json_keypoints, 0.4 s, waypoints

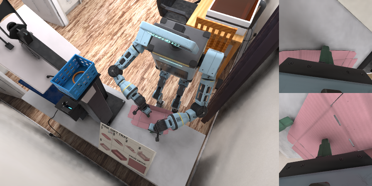R 432 -31 775, 6 37 -93, -24 -90 -37, 0. L 541 56 777, 11 -33 -94, 18 -92 35, 0. Base. Camera 882 226 2178, -38 -27 -88, -49 87 -6
{"right": {"points": [425.3, -74.6, 886.3, 434.9, -21.6, 778.6, 430.0, -39.5, 771.2]}, "left": {"points": [528.0, 95.7, 889.3, 542.8, 46.4, 780.4, 539.3, 64.8, 773.4]}, "base": [0.0, 0.0, 0.000]}

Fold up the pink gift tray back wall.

{"right": {"points": [426.3, -74.3, 879.5, 436.2, -21.8, 771.5, 431.2, -39.7, 764.2]}, "left": {"points": [504.3, 91.0, 905.9, 531.0, 43.8, 798.5, 528.3, 62.3, 791.5]}, "base": [0.0, 0.1, 0.000]}
